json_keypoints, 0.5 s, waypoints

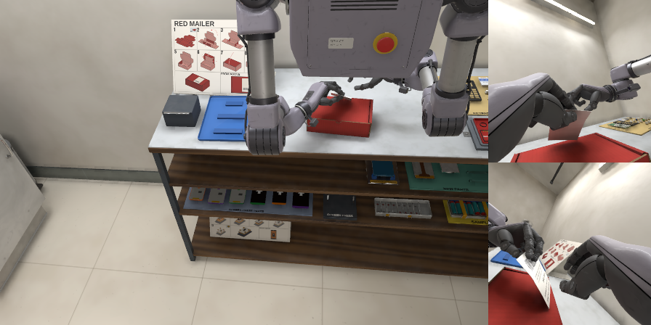R 379 -47 143, 7 74 -67, 37 61 71, 21, tips 15 29 124, 22 65 126, 5 65 125, -11 40 66, -27 38 60. L 302 4 145, 47 -79 -39, -59 5 -81, 0, tips 15 -41 124, 21 -50 125, 5 -54 125, -12 -43 56, -28 -40 51. Base. Camera -856 71 987, 68 18 -71, 16 -98 -9
{"right": {"points": [370.5, -135.8, 223.1, 371.1, -59.5, 128.2, 386.2, -34.6, 157.2], "thumb": [15.1, 28.8, 124.4], "index": [22.0, 64.9, 125.6], "middle": [5.0, 64.9, 125.1], "ring": [-11.3, 40.0, 65.8], "little": [-27.0, 37.7, 60.0]}, "left": {"points": [245.7, 99.0, 191.7, 296.2, 4.6, 136.7, 307.9, 3.5, 152.9], "thumb": [14.9, -40.8, 123.8], "index": [20.7, -50.2, 125.2], "middle": [5.0, -54.0, 125.3], "ring": [-11.8, -43.4, 55.5], "little": [-27.7, -40.0, 51.1]}, "base": [0.0, 0.0, 0.000]}

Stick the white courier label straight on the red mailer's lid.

{"right": {"points": [370.7, -135.4, 223.1, 371.3, -58.9, 128.4, 386.3, -34.3, 157.1], "thumb": [15.1, 28.7, 124.8], "index": [22.1, 64.5, 125.8], "middle": [5.0, 64.3, 125.2], "ring": [-11.3, 40.0, 65.7], "little": [-27.0, 38.5, 59.6]}, "left": {"points": [233.7, 101.3, 152.9, 283.9, 6.7, 97.9, 295.6, 5.6, 114.0], "thumb": [17.9, -51.9, 119.8], "index": [19.7, -38.7, 119.8], "middle": [5.0, -51.1, 123.4], "ring": [-11.6, -43.5, 55.5], "little": [-27.5, -40.1, 51.0]}, "base": [0.0, 0.2, 0.000]}
